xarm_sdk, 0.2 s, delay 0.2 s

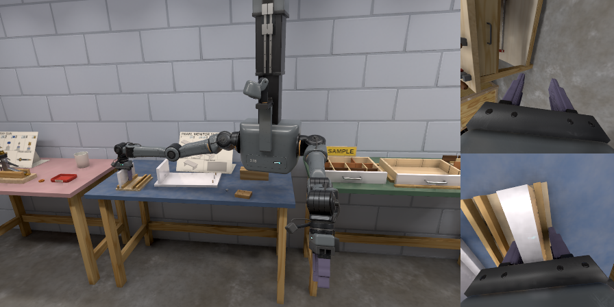R 144 -931 47, 0 0 -100, 19 -98 0, 46. L 811 315 180, 50 7 -86, -84 -23 -50, 50. Base. Camera 1432 300 748, -89 -33 -32, -34 94 -4
right.set_servo_cartesian([144.4, -930.7, 46.8, -179.9, 0.1, 10.9])
right.set_gripper_position(415)
left.set_servo_cartesian([810.6, 315.2, 180.2, -150.0, -3.0, -76.6])
left.set_gripper_position(454)
base.move(0.0, 0.0, 0.0)

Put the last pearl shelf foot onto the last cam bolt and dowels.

right.set_servo_cartesian([144.3, -930.7, 47.4, -179.9, 0.1, 11.0])
right.set_gripper_position(53)
left.set_servo_cartesian([810.6, 314.9, 180.2, -150.0, -3.0, -76.6])
base.move(0.0, 0.1, 0.0)
